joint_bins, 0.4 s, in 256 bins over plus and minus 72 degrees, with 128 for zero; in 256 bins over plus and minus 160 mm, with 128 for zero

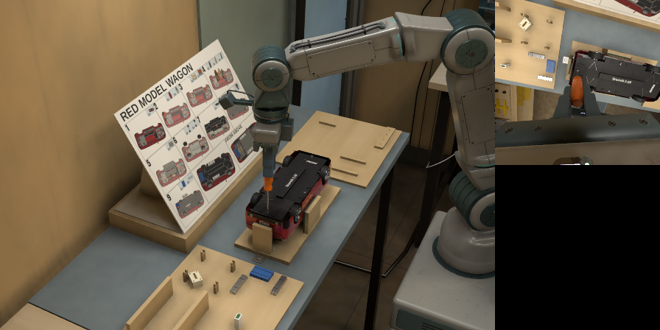R joints -38 11 -8 93 1 76 12, 451 239 219, 1 0 -100, 31 -95 1, 17. Torso joints 369. Camera -48 1219 983, 40 -72 -57, -88 -48 -2

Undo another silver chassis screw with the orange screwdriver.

121 128 120 128 130 128 219 1 128
